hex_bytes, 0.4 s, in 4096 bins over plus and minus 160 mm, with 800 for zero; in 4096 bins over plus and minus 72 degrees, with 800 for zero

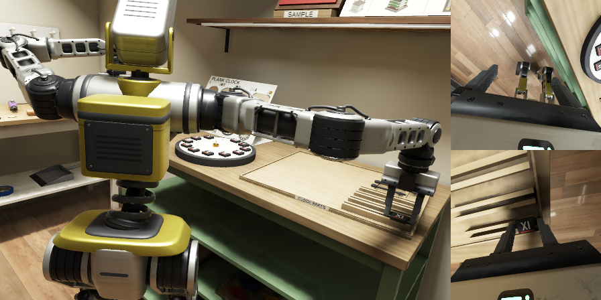R 459 346 711, 0 100 0, 78 0 -62, 47. L -359 217 1107, 0 100 0, 100 0 0, 110. Base. Camera 388, 2 29 96, 100 -8 0

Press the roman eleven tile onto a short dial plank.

800800800800800800FF9800800800800800800000800800800
